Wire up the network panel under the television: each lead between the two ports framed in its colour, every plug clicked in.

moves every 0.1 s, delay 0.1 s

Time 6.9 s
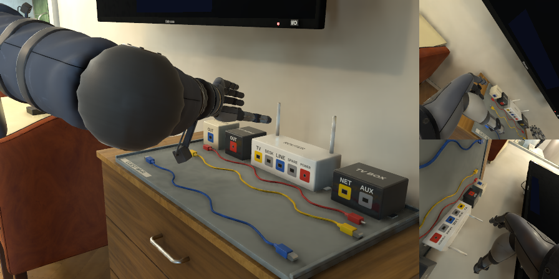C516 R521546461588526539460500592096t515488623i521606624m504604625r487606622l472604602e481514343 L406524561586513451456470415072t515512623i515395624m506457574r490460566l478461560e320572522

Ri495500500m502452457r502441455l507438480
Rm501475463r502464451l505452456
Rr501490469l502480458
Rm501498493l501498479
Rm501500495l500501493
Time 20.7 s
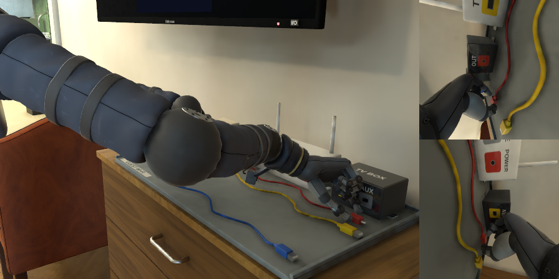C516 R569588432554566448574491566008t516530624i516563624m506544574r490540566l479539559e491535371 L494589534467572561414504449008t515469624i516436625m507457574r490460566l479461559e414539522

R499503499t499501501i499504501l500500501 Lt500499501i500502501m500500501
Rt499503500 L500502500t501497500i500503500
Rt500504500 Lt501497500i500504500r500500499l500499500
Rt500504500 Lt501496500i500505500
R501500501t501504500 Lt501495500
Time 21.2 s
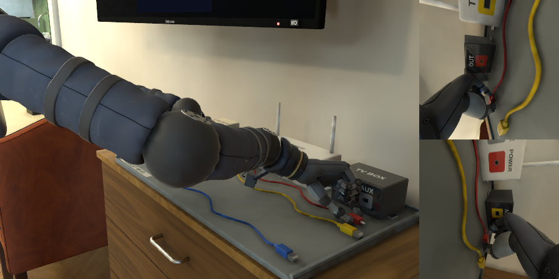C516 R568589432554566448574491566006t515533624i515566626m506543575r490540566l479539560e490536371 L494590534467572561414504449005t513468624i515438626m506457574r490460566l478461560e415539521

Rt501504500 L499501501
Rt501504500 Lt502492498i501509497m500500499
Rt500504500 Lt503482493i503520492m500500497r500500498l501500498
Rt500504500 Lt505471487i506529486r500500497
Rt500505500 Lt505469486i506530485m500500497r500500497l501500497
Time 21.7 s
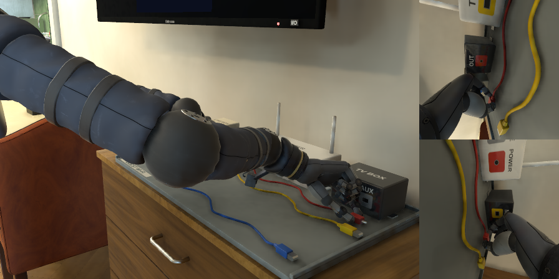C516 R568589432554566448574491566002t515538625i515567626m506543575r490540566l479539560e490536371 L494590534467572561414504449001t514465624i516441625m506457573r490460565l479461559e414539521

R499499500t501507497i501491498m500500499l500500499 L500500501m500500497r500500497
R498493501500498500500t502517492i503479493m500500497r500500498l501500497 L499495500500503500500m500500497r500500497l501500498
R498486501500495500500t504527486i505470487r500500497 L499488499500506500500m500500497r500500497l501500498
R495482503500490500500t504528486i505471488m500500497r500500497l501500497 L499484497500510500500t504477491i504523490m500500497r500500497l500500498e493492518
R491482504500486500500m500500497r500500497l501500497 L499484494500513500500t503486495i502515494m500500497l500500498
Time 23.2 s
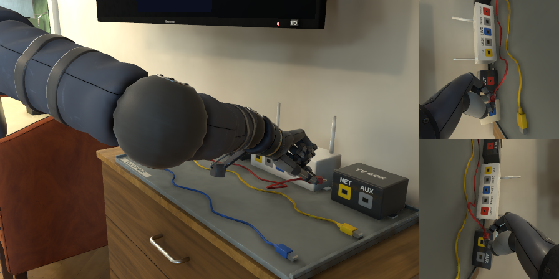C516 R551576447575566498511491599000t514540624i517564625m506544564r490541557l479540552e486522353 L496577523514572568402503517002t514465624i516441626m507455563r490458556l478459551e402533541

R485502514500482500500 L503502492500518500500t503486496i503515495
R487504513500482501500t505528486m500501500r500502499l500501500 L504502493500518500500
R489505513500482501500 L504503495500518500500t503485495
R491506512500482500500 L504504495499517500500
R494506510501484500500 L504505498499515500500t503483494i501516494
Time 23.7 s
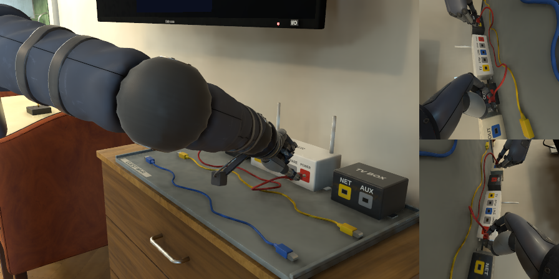C516 R544578455571567522478491597000t514540624i517564625m506545563r490543556l478542551e488518353 L499579518536571560413503549002t514466624i517441626m507455563r490457556l478459551e397530547

R498504509501486500500 L504504499500513500500t503485495i501514495
R500504507500488500500 L504504500500512500500
R502505506500486500500t506528486e512468530 L505505501500515501500
R503507506499483500500e511477531 L506505502500517501500
R505506506499483501500e509488529 L506504504499516500500t503484494i503516494
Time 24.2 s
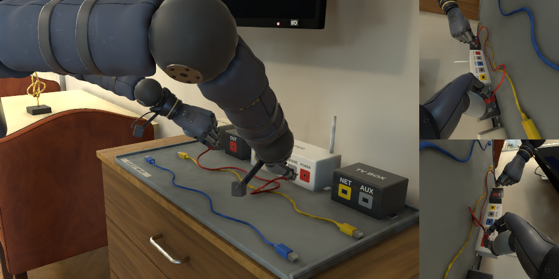C516 R543580461563566542452490587000t515540624i517564625m506545563r490543556l478542551e495502364 L502581517551572548430502571002t514466624i516441626m507455563r490457556l478459551e395526550

R505506505499485501500e507498524 L505504504499514500500t503485495i503514495
R505505504500488500500e505502519 L505503504500512500500i502514495
R505503504500491500500e504505515 L505501504500509500500
R506502505e502506509 L506500505500505500500
R506502505e502505508 L506501505
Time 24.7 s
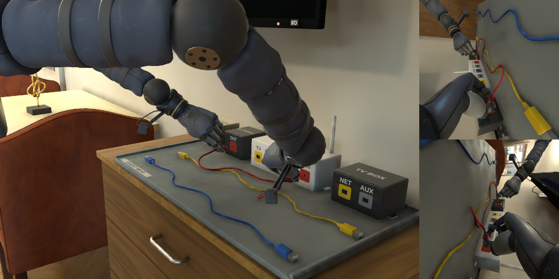C516 R546583464551566555433491574000t515540624i517564625m506545563r490543556l478542551e498500376 L506583519560572536447502585002t514466624i516441626m507455563r490457556l478459551e399514550

R505501504500500500500e501505504 L504501503
R503500503t507528486e500505500 L502500502
hold
hold
hold
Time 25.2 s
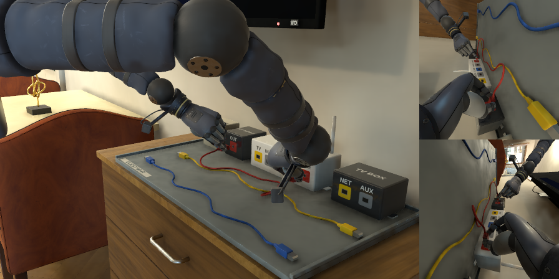C516 R548583465551566555433491574000t517540624i517564625m506545563r490543556l478542551e499503378 L508583520560572535448502585002t514466624i516441626m507455563r490457556l478459551e401510548

hold
hold
R500500499501504499500 L502500500498500499500
R500500499502507499500e497508486 L504500501497499499500e500501499
R500499499501505499500 L504500501e504497497
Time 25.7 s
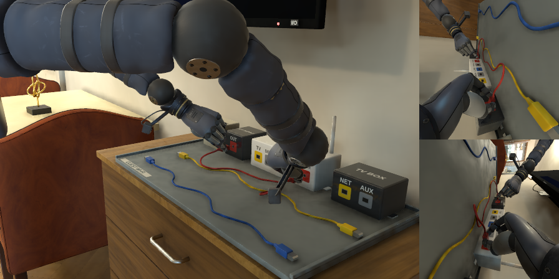C516 R548583465553565553436491576000t518540624i517564625m506545563r490543556l478542551e499503377 L508583520561572534447504585002t514466624i516441626m507455563r490457556l478459551e402510548

L504500501499500500500e506496496
L503500503e504495497
L502500503e502495498
L502500502e502497498
L502500502e502497498
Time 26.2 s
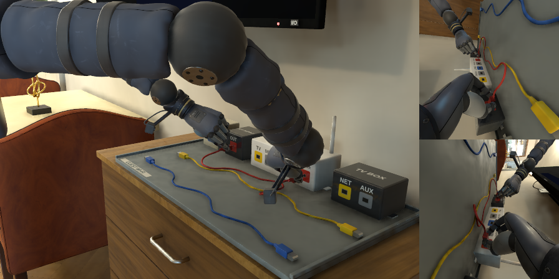C516 R548583465555565552438491578000t518540624i517564625m506545563r490543556l478542551e498505374 L510583521561572533447506585002t514466624i516441626m507455563r490457556l478459551e404509547

Lt502482494i503517493e503497498
L501500502t502479492i504520491
Lt502476491i504523490
Lt503473489i504525489
Lt503470487i502528487
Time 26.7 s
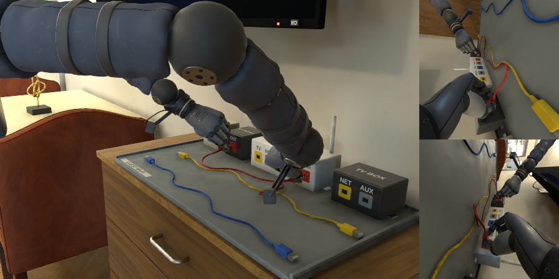C516 R548583465555565552438491578000t518540624i517564625m506545563r490543556l478542551e498505374 L510583522560572533447506585002t515465624i519442625m507455563r490457556l478459551e404508546

Lt504469486i503529485
hold
Rt503528486
R502500501499499499500
R503500502499498498500e500503501 Le502499499
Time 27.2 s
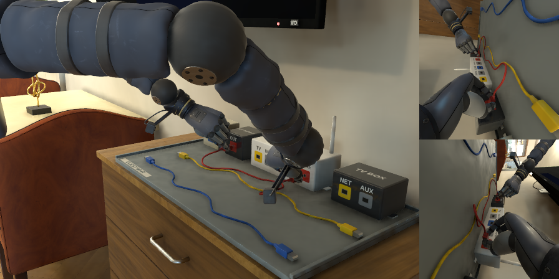C516 R548583465555565552438491578000t517540624i517564625m506545563r490543556l478542551e498505374 L510583521560572533447506585001t514465624i516442625m507455563r490457556l478459551e404508546

R503500502e500506500
R503501501e500505500
R503500502e500503501
R502501502e500503501
R503500502e500503501
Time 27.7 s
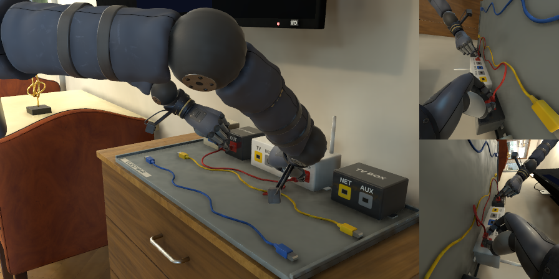C516 R549583466556564553436492577000t517540624i517564625m506545563r490543556l478542551e498506374 L510583521560572533447506585001t514465624i516442625m507455563r490457556l478459551e404507546

Re500504500
hold
hold
hold
R503501501500500499500t503529485i503472488 L504502504498502499500t506468485i506530485
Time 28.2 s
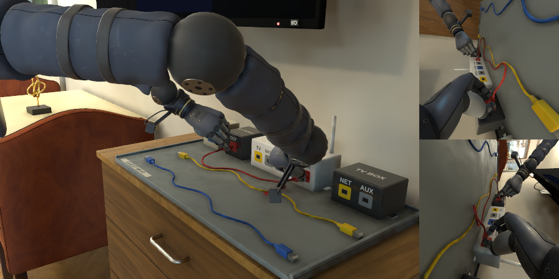C516 R550583466555564553436492577000t517540624i517564625m506545563r490543556l478542551e498508374 L510583521560572533447506585001t514465624i516442625m507455563r490457556l478459551e405507546

R503502501501499499500t504530484i504471487 L506501508496503498500t506467484i506531484
R504502502 L508499509496502497500
L508500510497500498500
L507502511499503499500e506497494
L505502511500506500500e507495493
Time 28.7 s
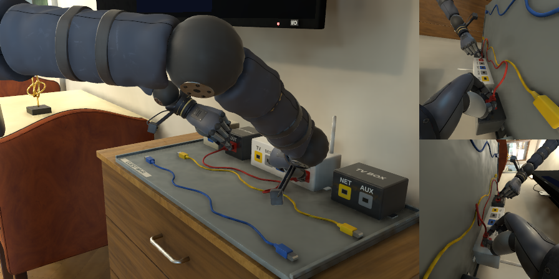C516 R550583466555563554435492576000t518541624i515564625m506545563r490543556l478542551e498508375 L512583523564572526451512586001t517465624i516441625m507455563r490457556l478459551e408504543

R504502501 L504502509t501468485
Rt502530485 L505502507501498500500
R507502502500498500500 L504503504501494500500
R510502504499496500500 L503503502500492500500
R510502505 L503503500500492500500
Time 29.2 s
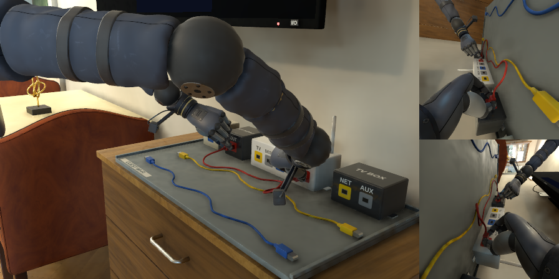C516 R550583466554563556433492574000t518541624i515564625m506545563r490543556l478542551e498509376 L512583523564572526451512586001t517464624i516441626m507455563r490457556l478459551e408504543

R510501505t501529485i506470487 L502502500500494500500
R509502503500497500500 L502502500
R509502501500494499500
R508502502500497499500t498528485
R507502503500502500500
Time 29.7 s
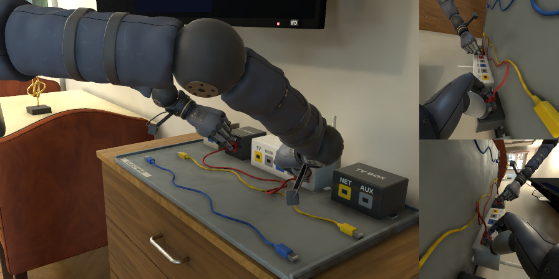C516 R552583467550564559428493569000t520542623i515565625m506545563r490543556l478542551e499509380 L512583522562572530445513583001t515465624i516441625m507455563r490457556l478459551e404510546

R507502503
Rt497527486i506468486
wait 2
R504502502500504499500t496526486 L501501500t502468485i507532483
R500501500500506499500 L500500499500499500500
R499501500500505500500 L499500498t502471487i506530485m500499499
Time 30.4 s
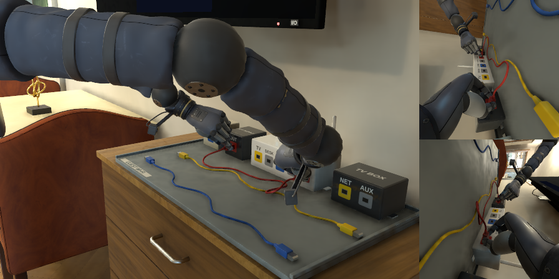C516 R552583467551564557430492571000t519542623i515565625m506545563r490543556l478542551e499509379 L512583522562572530445513583001t515465624i516441625m507455563r490457556l478459551e404511546

R499500499500504500500 Lt501479492i504522491l500499499
R499500499 Lt501484494i503518493
Lt501485495i503516494
Lt501481493i503519492
L499499499t502478491i504522490
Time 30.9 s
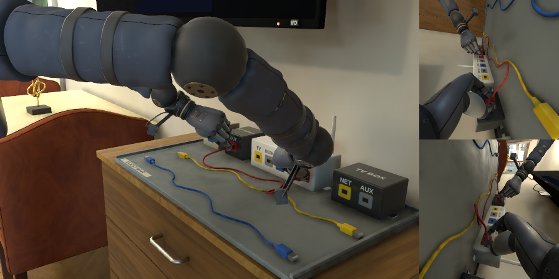C516 R551583467555564555434492575000t516541623i515565625m506545563r490543556l478542551e498509376 L512583522562572531444513582003t513465624i516441626m507454562r490457555l478458550e402513547

Rt498527486i506468485 Lt503474490i504525489l501500501
Lt504471488i505528487
R500499499 Lt505468485i506530484
R500499498 Lt505467484i507532483
Li506532483
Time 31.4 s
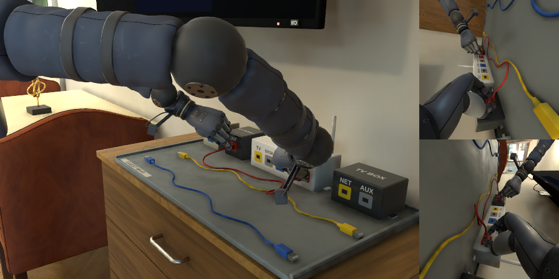C516 R551583467555564554434492575000t516542623i515565625m506545563r490543556l478542551e498509376 L511583522562572531444513582002t513465624i516442625m507454562r490457556l478458551e402513547

hold
hold
R501499499t499514494i503482494 L500499499t502483494i503517493
R501499500t501500500i500499500 L500499500t500501500i499500500
Rt500499500i500501500 Lt500501500i500499500
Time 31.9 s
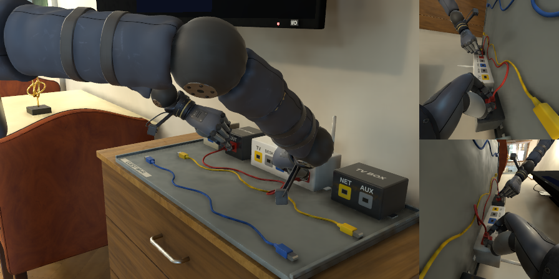C516 R551583467555564554434492575000t515541623i515565625m506545563r490543556l478542551e498509376 L511583522562572531444513582003t513465624i516441625m507454562r490457556l478458551e402512547

Rt500498500i500502500 Lt500502500i500498500
R501500500 Lt500503500i500497500
Li499497500
Ri500498500
R499499499t499495500i500502500 Lt501503500i499497500m500500502r500501502l500500502
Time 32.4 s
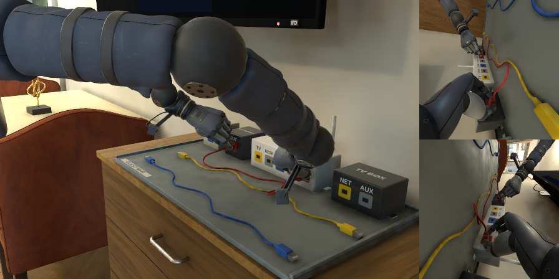C516 R552583467555564554434492575003t516539623i515569625m506545563r490543556l478542551e498509376 L512583522562572531445513582009t513470624i515437626m507454562r490457556l478458551e402512547

R498494497500502500500t499489501i500504500m500499505r500499502l500500503 L497495498500498501500t502504500i500495500m500502507r500502506l501502505
R497489494500505500500t499489501i500504500m500499506r500498506l501498505 L494489496500495501500m500503507r500501504l501503505e488508508
R496487492500509501500m500500506r500498504l501498506 L492488495501491501500m500501504r500503504l501502505e485521508
R497488491500513501500t500496500i500498500m500500503r500498506 L492490496501487501500m500500502r500502504l500500503
R499490490500516501500i500495500m500500502r500499505 L492490498500484500500m500500502l500500502
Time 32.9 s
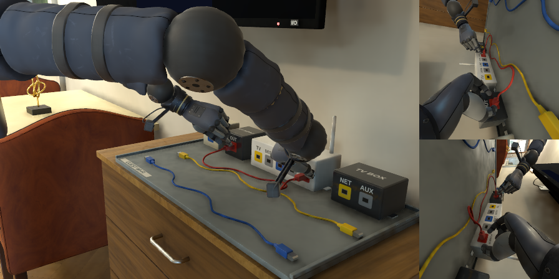C516 R551579464560564548442492581016t515528624i515573626m506544569r490541561l478540557e497506371 L509579521558573537437511577014t514474624i515432626m507457569r490460562l479461557e398516550

R500492487499518501500m500500502l500500502 L491491498500482500500l500500502
R501492485499518501500m500500502r500500502 L490492498501482501500m499500502r500500502
R502493483500518501500m500500502r500500501 L489493498501482501500m499500502
R503494482500518501500m500500502l501499501 L488494498501482501500m500500502r500499501
R504495481500518501500m500500502 L488495498501483501500m500500502
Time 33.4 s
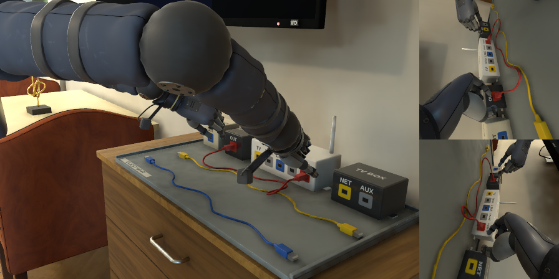C516 R552575455571566526473492596015t515526624i515568626m506544572r490540566l478540559e493505360 L503575521541573554415510552014t514474624i515432626m506457572r490461566l478460560e395529549

R505496480500518502500m500500502 L488496499500483501500
R506497480499517502500 L488498500500482501500m500499502
R507498480499517501500 L488498499501482501500m500499501
R507499479500518501500 L488499500501482501500e511502490
R507500479500518501500 L488501500501482502500
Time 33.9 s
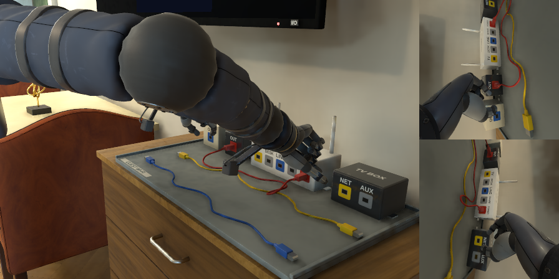C516 R555573443573568501506492600015t515526624i515568626m506544574r490540566l479539560e489508353 L495573521520573565403508521015t514474624i515432626m506457574r490460566l478460560e398533545

R508500481499518501500 L488501501501482502500
R508501481499518501500 L489502501500483501500
R507503482500518501500 L490503502500483501500
R507503483500518501500 L490504501501482502500
R507504485499518501500 L491504500501482501500
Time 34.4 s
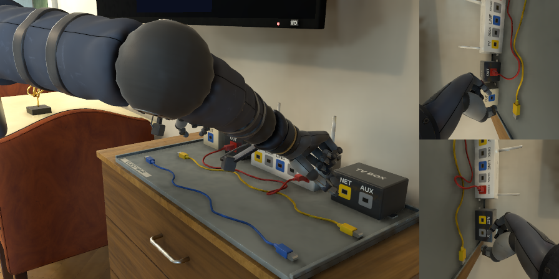C516 R559574431568569476539493592015t515526624i515568626m506544574r490540566l479539560e488509352 L488574522496573568401506488015t514474624i515432626m506457574r490460566l478460560e403536539

R507506486499518501500 L493505501501482501500
R506506488499518501500 L494506502501482501500
R506505490499518501500 L495507502500483501500
R504506493499517501500 L496507502500483501500e513501484
R503507495500515501500 L497506501501485501500e513499484
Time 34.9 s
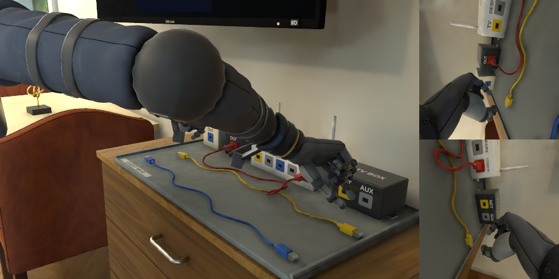C516 R561577423554571455568495573015t515526624i515568626m506544574r490540566l479539560e491512357 L484577523473573563410504456015t514474624i515432626m506457574r490460566l478460560e409539529

R503506497500513501500 L499505500501487501500e512496486
R502504499499510501500 L500505500500490501500e510494490
R501502500499507500500 L500503501500493500500e507495494
R500501500500504500500
R500500500500502500500 L500500501500499500500
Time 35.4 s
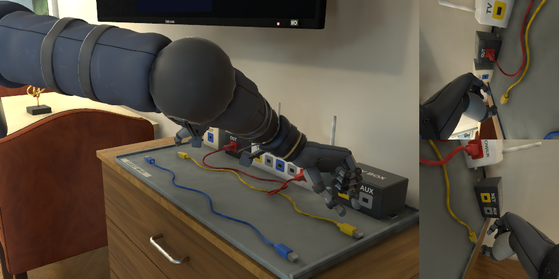C516 R562580422544571445581496559015t515526624i515568626m506544574r490540566l479539560e494514364 L483580523460572557421504439015t514474624i515432626m506457574r490460566l478460560e415537523

R500500500 L500500500
hold
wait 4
R499500501
hold
hold
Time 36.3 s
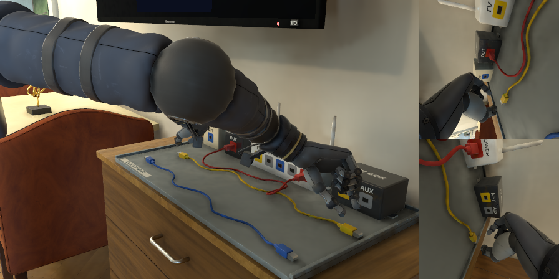C516 R562580422543571444581497558015t515526624i515568626m506544574r490540566l479539560e494514365 L483580523460572557421504439015t514474624i515432626m506457574r490460566l478460560e415537523

hold
R500507501 L500507500
R500515501 L500515500
R500518501 L500518500
R500516501t500502501i500497500 L500517500i500502499
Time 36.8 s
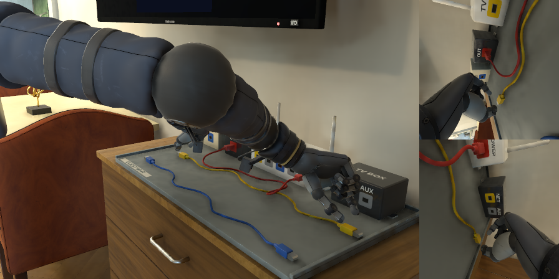C516 R562584422543571444581497558015t515526624i515568626m506544574r490540566l479539560e495516366 L483584523460572557421504439015t514474624i515432626m506457574r490460566l478460560e415538522

R499513500t501507499i501492498l500500499 L500513500t501494499i501508498m500500499
R499509500t500502500i500496500l500501500 L500509500t501497500i500504500m500500501
R500505500t500504500i500496500l500500501 L500506500t501496500i500502500m500500501
R500503500l500500501 Lt500497501i500502501
Rt500504500i500495500 Li500504500
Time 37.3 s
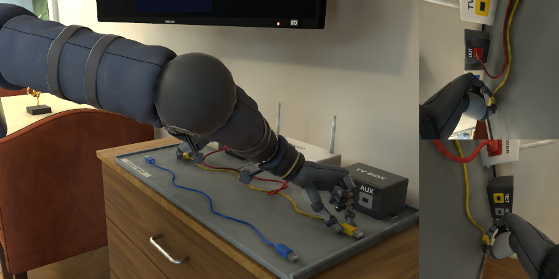C516 R562589422543571444581497558007t515531624i515562625m506544574r490540566l479539560e495518368 L483589523460572557421504439009t514470624i516437625m506457575r490460566l478460560e414541520

Rt500505500i500496500 L499501501t501495500i500504500
Ri501495500 Lt501493500i500505500
Rt501507498i501493498l500500499 Li500505500
R500499500t502518493i503482492m500500497r500500498l500500497 L500500502t502491497i501507497m500500499
R500494500500498500500t503522491i504479490r500500497l501500497 L500494501500503500500t503480492i503518492m500500497r500500498l500500498
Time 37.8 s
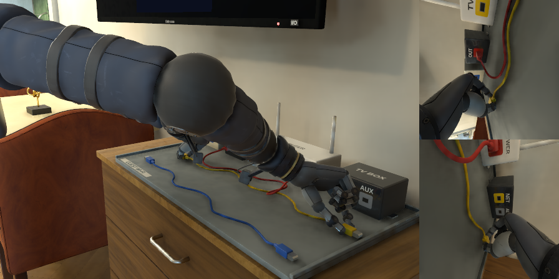C516 R562589422543571444581497558003t514533625i516559626m506544574r490540566l478539560e495518368 L483589522460572557421504439004t514467626i516441626m506457575r490460566l478460560e414541520

R499487501500494500500t502514495i502487495m500500497r500500497e498491490 L501487499500506500500t505470486i506527486r500500497
R497484501500490500500t502513496i502488496m500500497r500500497l501501497e496487484 L503482495500510500500t503477491i504521491m500500497r500500497l501500497
R495484501500486500500m500500497r500500497 L504482491500514500500t502486495i502513495m500500497r500500497
R494486502500484500500m500500497r500500497l500500498 L507484488500517500500t502487496m500500497r500500497l501499498
R494487504500482500500m500500497r500500497l500500498 L510486486500519500500m500500497r500500497l501500498e498490511
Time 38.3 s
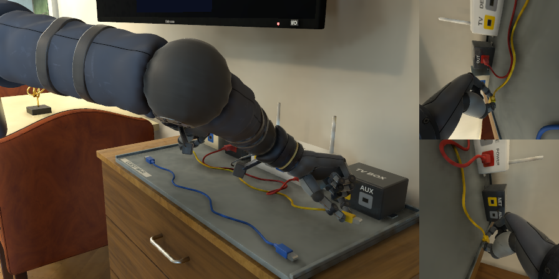C516 R561583423552571452570497571002t515534624i516559625m506544569r490540561l479540555e493514362 L485582520470572563411504454002t514466624i516441625m506456570r490460562l479460556e413539525

R494490505500482500500 L513489484500519500500m500500497r500500497l500500498e499489509
R493492505500482500500m500500497r500501497l500501498 L514490483500519500500
R493493506500482500500 L515492481500519500500m500500497r500499497l500500498
R493494507500481500500m500500497l500501498 L516494481500519500500
R494496507500481500500m500501498r499501499 L517497481500519500500i502512496m500500497l500499498
